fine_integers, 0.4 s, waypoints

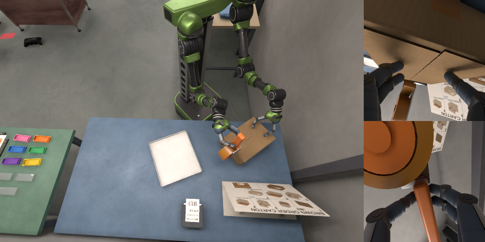R 668 -425 1103, 99 -11 2, 11 99 13, 16, tips 0 -18 144, 12 15 146, -12 17 146. L 700 -161 914, 5 -72 -70, 98 16 -9, 67, tips 0 43 145, 12 -42 147, -12 -42 147. Base. Camera 698 -776 1910, -34 25 -91, 64 77 -3
66807,-42466,110319,1826,15376,144,1639,0,-1773,14409,1152,1450,14590,-1152,1702,14606,70017,-16080,91365,15762,19208,-7661,6749,0,4260,14546,1152,-4233,14676,-1151,-4164,14694,0,0,0

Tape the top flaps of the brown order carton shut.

67743,-35114,110397,-1363,15533,-2994,139,0,262,13494,1152,212,14179,-1152,-178,13806,70008,-16089,90354,15775,19415,-7749,7817,0,5126,14562,1152,-4432,14681,-1152,-4154,14701,4,10,1
